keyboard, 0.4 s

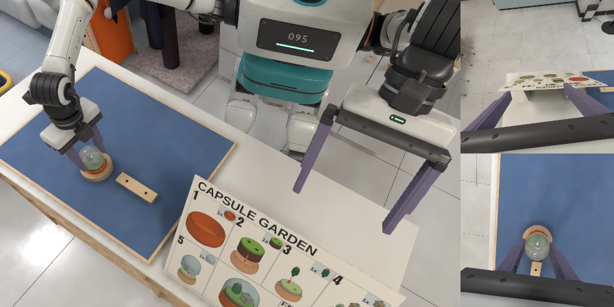R -317 774 436, 0 100 -1, 52 1 85, 57. L 196 455 191, -22 87 -45, -90 0 44, 128. Base. Camera 843, 5 86 51, 100 -6 0

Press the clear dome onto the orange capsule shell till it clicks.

R> a2 f8 w2 k2 l3 x12
